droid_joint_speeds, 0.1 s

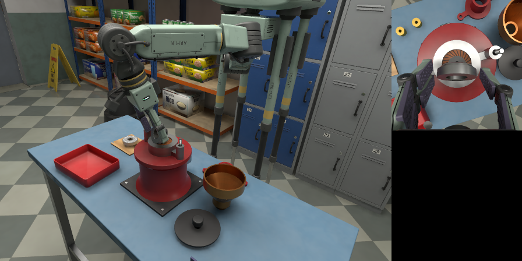R joints -38 111 101 64 65 110 -6, 776 91 194, -33 11 -94, 32 95 0, 70. Torso joints 608. Camera 1177 531 512, -70 -54 -47, -63 78 5

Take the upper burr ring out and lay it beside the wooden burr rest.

[0.00, 0.00, 0.00, 0.00, 0.00, 0.00, 0.00, 0.75, 0.000]
